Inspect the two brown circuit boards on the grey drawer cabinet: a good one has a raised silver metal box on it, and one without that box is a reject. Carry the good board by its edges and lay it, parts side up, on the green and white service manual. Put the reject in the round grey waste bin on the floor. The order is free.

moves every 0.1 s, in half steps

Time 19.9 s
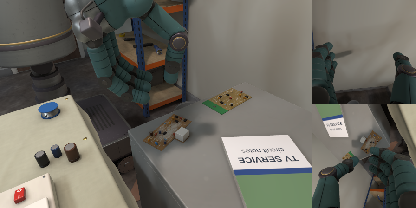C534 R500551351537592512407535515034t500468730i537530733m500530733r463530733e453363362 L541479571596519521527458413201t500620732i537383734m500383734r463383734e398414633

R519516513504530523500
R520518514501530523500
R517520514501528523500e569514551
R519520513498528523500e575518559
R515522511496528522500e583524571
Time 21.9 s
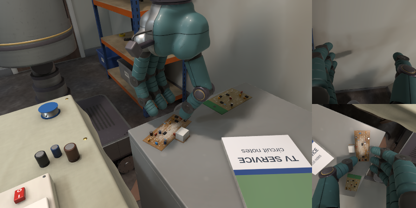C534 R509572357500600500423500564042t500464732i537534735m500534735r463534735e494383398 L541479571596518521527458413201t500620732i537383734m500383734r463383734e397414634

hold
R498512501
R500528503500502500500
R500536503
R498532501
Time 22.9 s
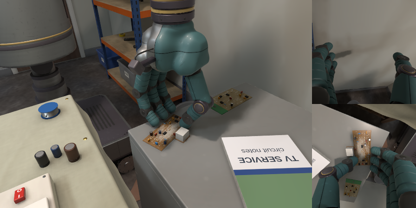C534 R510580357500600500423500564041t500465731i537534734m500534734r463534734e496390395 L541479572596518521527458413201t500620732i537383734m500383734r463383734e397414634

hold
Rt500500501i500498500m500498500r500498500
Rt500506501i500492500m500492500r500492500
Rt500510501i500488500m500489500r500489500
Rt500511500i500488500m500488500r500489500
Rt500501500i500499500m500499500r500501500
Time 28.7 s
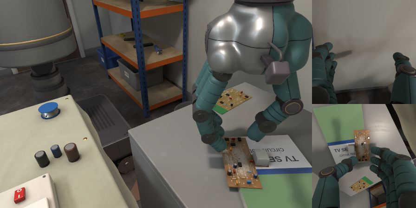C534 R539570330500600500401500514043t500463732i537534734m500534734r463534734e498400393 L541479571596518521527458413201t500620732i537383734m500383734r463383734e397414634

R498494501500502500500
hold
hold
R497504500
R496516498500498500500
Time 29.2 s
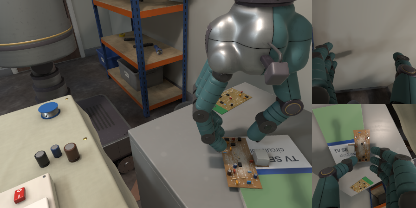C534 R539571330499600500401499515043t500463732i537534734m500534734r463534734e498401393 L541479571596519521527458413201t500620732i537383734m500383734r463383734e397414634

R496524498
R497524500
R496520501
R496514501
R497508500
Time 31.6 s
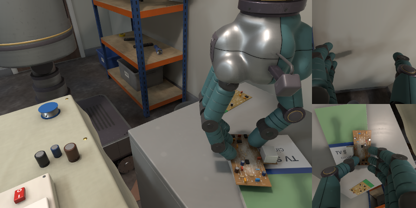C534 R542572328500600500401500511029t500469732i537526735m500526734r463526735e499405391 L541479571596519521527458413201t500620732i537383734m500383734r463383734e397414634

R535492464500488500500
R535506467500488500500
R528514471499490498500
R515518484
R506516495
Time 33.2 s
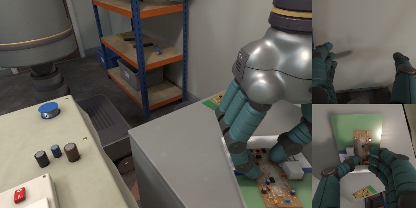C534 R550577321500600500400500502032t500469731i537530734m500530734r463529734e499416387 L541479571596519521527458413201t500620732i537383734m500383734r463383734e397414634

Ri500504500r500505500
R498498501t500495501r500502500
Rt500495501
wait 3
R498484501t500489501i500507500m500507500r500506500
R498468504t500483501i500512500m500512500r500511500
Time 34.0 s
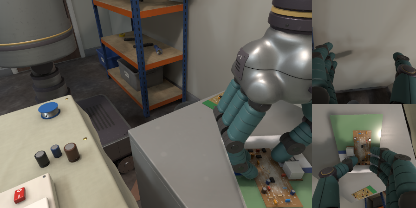C534 R550576321500600500400500503043t500462732i537533734m500534735r463534734e499416388 L541479571596519521527458413201t500620732i537383734m500383734r463383734e397414634

R499450517500492500500t500488500m500510500
R498444531500484500500t500496500
R499456541500474500500t500501500
R498476544501466502500t500502500
R498492544503462503500t500502500
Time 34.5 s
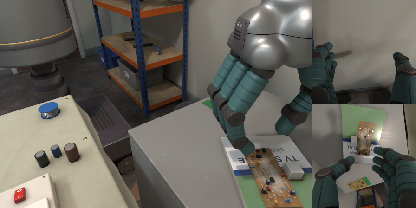C534 R550567327501600499401501488063t500452732i537544734m500543735r463543734e498403392 L541479572596518521527458413201t500620732i537383734m500383734r463383734e397414634

R499496538503462503500
R497498537501462502500
R498496534500462500500
R497494537501462502500
R499494535501464502500
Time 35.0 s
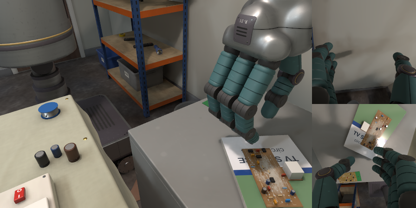C534 R550566338500600499413500451062t500453732i537544734m500543735r463543734e498398394 L541479571596518521527458413201t500620732i537383734m500383734r463383734e397414634

R499496533501464502500
R498496531503464500500
R497496530503462500500
R497494530502462499500
R498496531500464500500
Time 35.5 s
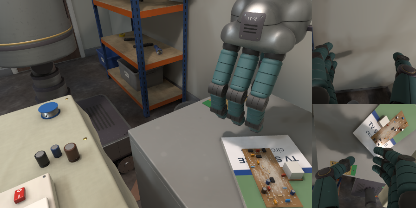C534 R550567346500600499435500424062t500453732i537544734m500544735r463543734e497394395 L541479571596518521527458413201t500620732i537383734m500383734r463383734e397414634

R498496531501464502500
R498496531501464502500
R498496528501464502500
R499494530502462499500
R498496531502462499500
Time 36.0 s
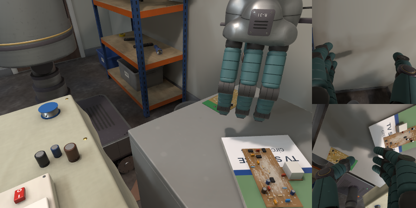C534 R550567354500600499465499406062t500453732i537544734m500544735r463543734e497391396 L541479571596518521527458413201t500620732i537383734m500383734r463383734e397414634

R498496531501464502500
R498494531501464502500
R499494533501462502500
R498496531502462499500
R499496533502464499500
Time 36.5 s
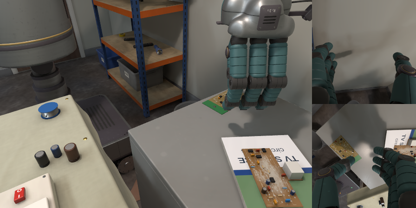C534 R550566362500600499500499400062t500453732i537544734m500544735r463543734e496388396 L541479571596518521527458413201t500620732i537383734m500383734r463383734e397414634

R496496532501464502500
R498496534501464502500
R499496535501464502500
R499496538500462500500
R499498541500462500500
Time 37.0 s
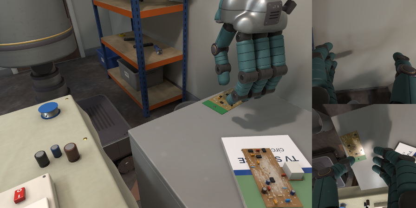C534 R550567371500600499534499406062t500453732i537544734m500544735r463544734e496386398 L541479571596518521527458413201t500620732i537383734m500383734r463383734e397414634

R498502544502464499500
R499510541501466502500e505510503
R497522530501476502500
R499528520501488502500
R497520508502496499500
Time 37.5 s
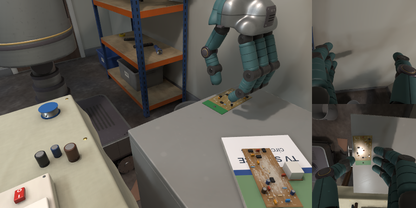C534 R550570380499600499556500417062t500453732i537544734m500544735r463543734e497388399 L541479571596519521527458413201t500620732i537383734m500383734r463383734e397413634

hold
hold
hold
R503510500500502500500
R506524500
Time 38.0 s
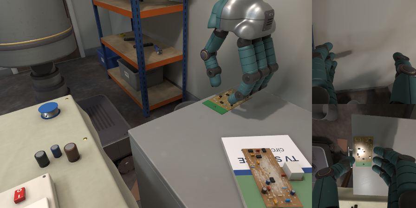C534 R550573380500600500557500418062t500453732i537544734m500544735r463544734e498390398 L541479571596518521527458413201t500620732i537383734m500383734r463383734e397413634

R504528502500502500500
R503524500
R500518500
R497514500
R497506500
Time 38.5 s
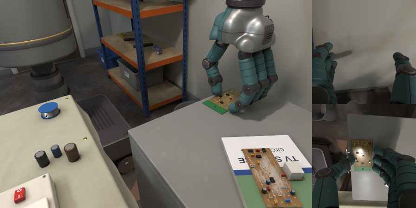C534 R552580380500600500556500417061t500453732i537543734m500543734r463544734e500396398 L541479571596518521527458413201t500620732i537383734m500383734r463383734e397413634

hold
Ri500501501
hold
Rt500503500i500499501m500498500r500498500
Rt500508500i500493500m500492500r500492500
Rt500512500i500489500m500489500r500489500
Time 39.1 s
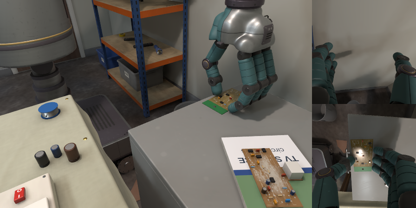C534 R552580380500600500556500417057t500455732i537543734m500541734r463541734e499396398 L541479571596518521527458413201t500620732i537383734m500383734r463383734e397414633

Rt500512500i500488500m500489500r500489500
Rt500502499i500500501m500500501r500500501
Rt500504499i500500499m500499500r500499500
Rt500506498i500500499m500499499r500499499
Rt500507498
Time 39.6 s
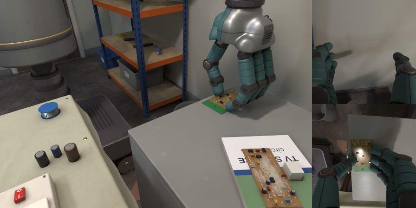C534 R552580381500600500556500417045t500461732i537535734m500534734r463534734e499396398 L541479571596518521527458413201t500620732i537383734m500383734r463383734e397414634

Rt500507498i500499500m500498499r500498499
Rt500508498i500498500
hold
R496502498
R496494498
R497480500
R498454504
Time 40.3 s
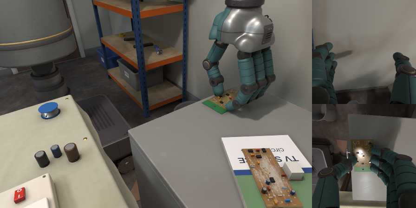C534 R551579380500600500556500417045t500462732i537535734m500535734r463535734e499395398 L542479571596519521527458413201t500620732i537383734m500383734r463383734e397414634

R497434518
R498436552
R497452588
R498474608500500500500
R498490613 L498498501
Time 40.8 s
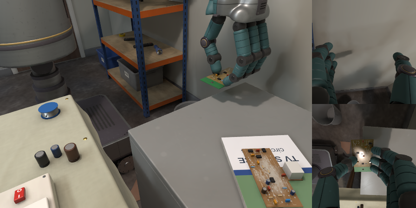C534 R551567396501600500556499417045t500462732i537536734m500535734r463535734e498382409 L541479572596518521527458413201t500620732i537383734m500383734r463383734e397414634

R496500615503500500500
R496500615503500500500
R497504612502500499500 L497496500
R497512612503500497500
R494526609
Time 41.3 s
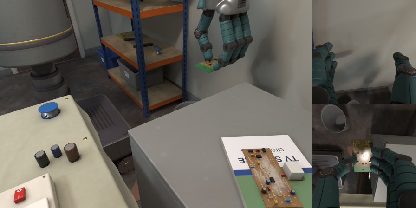C534 R551569426503600502556500417045t500462732i537536734m500535734r463535734e502381427 L541479571596518521527458413201t500620732i537383734m500383734r463383734e398414633

R496536605503498497500 L497496500
R497548600
R496558593503500495500
R495566589
R494572582503500495500
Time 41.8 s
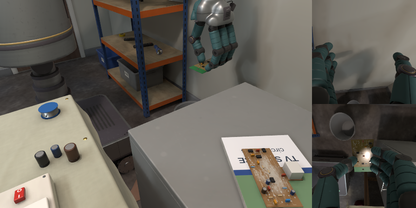C534 R550583451505600503556500417045t500462732i537535734m500535734r463535734e507392445 L541479571596519521527458413201t500620732i537383734m500383734r463383734e398413633

R496580575503498495500
R497584569505500493500
R497586566
R496586565503500495500
R496588565503500495500
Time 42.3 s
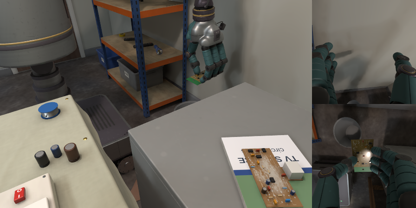C534 R550604469507600505556500417045t500462732i537535734m500535734r463535734e511414458 L541479571596519521527458413201t500620732i537383734m500383734r463383734e398413633

R496588565505500493500 L497496500
R497588564
R497588564502500493500
R497586564502500493500
R496586565
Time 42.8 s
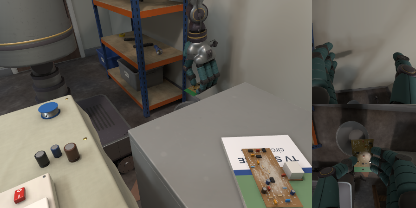C534 R550631488509599507556500417045t500462732i537535734m500535734r463535734e510438470 L541479572596519521527458414201t500620732i537383734m500383734r463383734e397413633

R498586565503500495500
R498588565503500495500
R499588562
R497584561
R498568552
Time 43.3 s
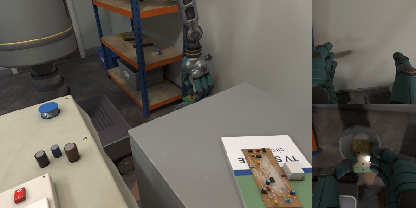C534 R549655505510599508556501417041t500464731i537534734m500533734r463536734e500466482 L541479572596519521527458414201t500620732i537383734m500383734r463383734e397413633

R499548538r500496499
R502524517502500493500t500504500i500498500m500497500r500496500
Rt500498502i500499501m500500501r500500501
R500496497t500499502i500497501m500498501r500498501
Ri500499500m500501500r500500501
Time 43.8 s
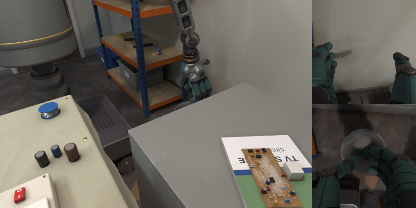C534 R549662510513599508556500417036t500467731i537532735m500531734r463532734e496474486 L541479572596518521527458413201t500620732i537383734m500383734r463383734e397413634

Ri500498500m500499500r500499500
Rt500502500r500499500
Rt500505499i500497500m500498500r500498500
R499494498t500497500i500502500m500502500r500502500 L499496498
R495482497502500496500t500490500i500508500m500508500r500508500
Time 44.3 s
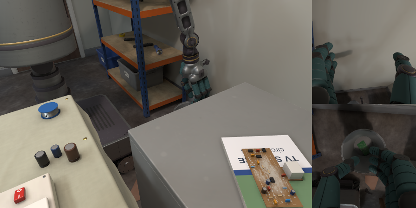C534 R549662510513599509556500417032t500470731i537530734m500530734r463530735e496474485 L541479572596518521527458413201t500620732i537383734m500383734r463383734e397413634

R490468495503500492500t500484500i500514500m500514500r500514500
R486460493507500483500t500482500i500517500m500517500r500517500
R483458493510500475500t500481500i500518500m500518500r500518500
R482460492512500468500t500484500i500515500m500515500r500515500
R483462493514500467500
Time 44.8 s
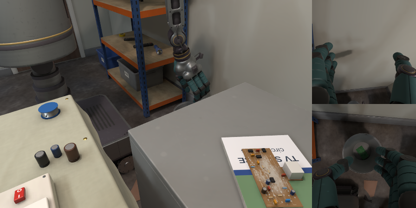C534 R547653509531594515556494417080t500445732i537553735m500553734r463553735e503462478 L541479572596518521527458413201t500620732i537383734m500383734r463383734e397413634

R485466495516500467500
R486468496516500467500
R485466495516500467500
R485464495516500467500
R488468495513500473500e493534474
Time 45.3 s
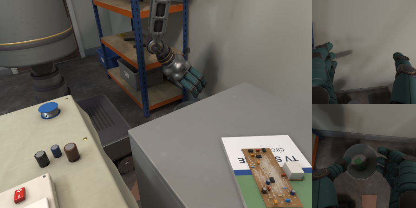C534 R544643508557578525553488416089t500440732i537557735m500557734r463557735e505466465 L541479572596518521527458413201t500620732i537383734m500383734r463383734e397413634

R490474495510500478500e491532489
R494482500507500486500
hold
hold
R500500497
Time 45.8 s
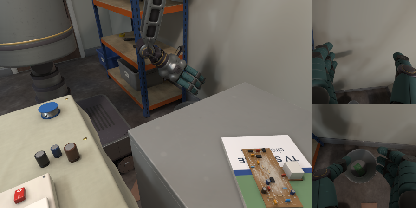C534 R543639508565571528552487415089t500440732i537557735m500557734r463557735e504470464 L541479572596518521527458413201t500620732i537383734m500383734r463383734e397413634

hold
hold
hold
R500498497
hold
hold
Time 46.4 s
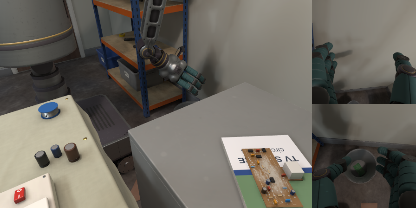C534 R543640507565571528552487415089t500440732i537557735m500557734r463557735e504470463 L541479572596518521527458413201t500620732i537383734m500383734r463383734e397413634

hold
hold
hold
hold
hold
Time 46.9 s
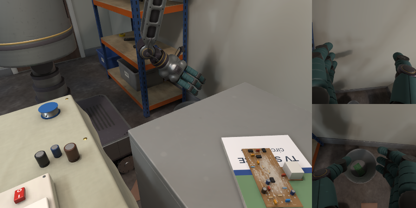C534 R543640507565571528552487415089t500440732i537557735m500557734r463557735e504470463 L541479572596518521527458413201t500620732i537383734m500383734r463383734e397413634

hold
hold
